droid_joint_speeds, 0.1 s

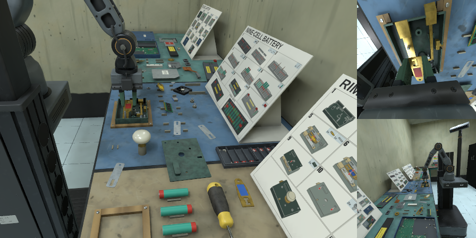R joints 93 20 132 0 28 -94, 40 -328 858, 0 0 -100, 1 -100 0, 26. Torso joints 479. Base. Camera -700 -377 1225, 85 -14 -51, -14 -99 4

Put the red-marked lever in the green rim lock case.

[-0.03, 0.01, 0.07, 0.00, -0.08, 0.03, 1.00, 0.000, 0.000, 0.000, 0.00]
